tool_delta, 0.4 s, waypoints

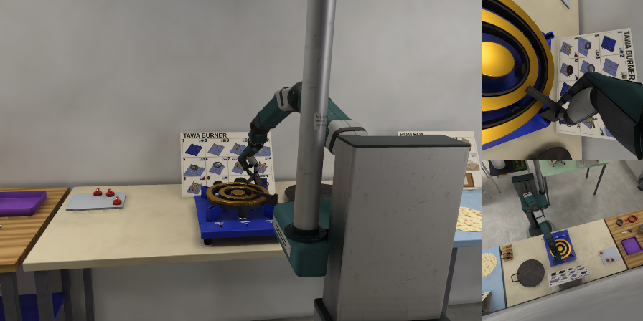R 63 502 1653, 37 92 15, -78 22 59, 0, tips 13 35 123, 16 54 125, 7 45 63. Base. Camera 1464, 1 26 97, 100 -3 0

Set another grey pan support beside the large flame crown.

R503493510501500500500t503508498i502490497m500500500 B500500500
